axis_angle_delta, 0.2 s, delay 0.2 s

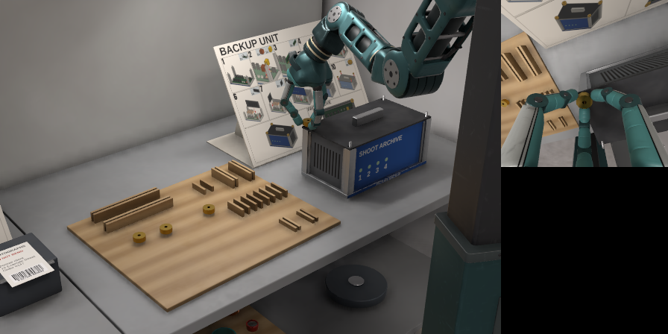R 540 143 142, 0 0 -100, -35 -94 0, 24, tips 0 -21 151, 18 10 151, -17 10 151. Base. Camera -926 557 816, 87 -17 -46, -19 -98 -1

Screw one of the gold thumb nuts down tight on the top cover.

position: 0.0 0.0 0.0; rotation: 0.01 0.00 1.00 50.3; gripper: 1.2; thumb: 0.0 0.7 -0.3; index: -0.9 -0.5 -0.4; middle: 0.9 -0.6 -0.5
base: 0.0 0.0 0.0
